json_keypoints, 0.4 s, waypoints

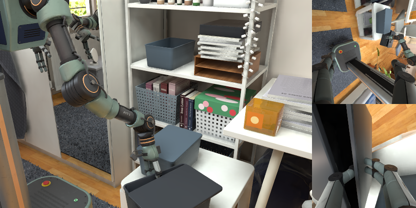R 196 -577 548, -19 -37 -91, 41 81 -42, 0, tips 0 -9 144, 12 7 145, -12 7 145. L 348 236 883, -13 -67 -73, -16 -71 68, 126, tips 0 75 145, 12 -74 147, -12 -74 147. Camera -585 -1107 1282, 76 51 -39, 56 -83 -1
{"right": {"points": [218.5, -533.0, 657.3, 191.5, -585.4, 552.3, 199.7, -569.1, 544.0], "thumb": [0.0, -9.0, 144.3], "index": [11.5, 6.8, 145.2], "middle": [-11.5, 6.9, 145.3]}, "left": {"points": [363.8, 316.3, 970.7, 336.0, 184.0, 932.5, 359.3, 288.4, 833.1], "thumb": [0.0, 75.1, 145.4], "index": [11.5, -74.1, 146.5], "middle": [-11.5, -74.1, 146.5]}}

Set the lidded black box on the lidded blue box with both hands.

{"right": {"points": [224.2, -444.2, 656.7, 174.4, -479.8, 553.0, 188.7, -468.7, 544.2], "thumb": [0.0, 20.4, 123.9], "index": [11.5, -14.7, 132.9], "middle": [-11.5, -15.5, 132.4]}, "left": {"points": [382.4, 327.9, 864.4, 364.5, 188.8, 856.1, 383.2, 270.3, 736.3]}}
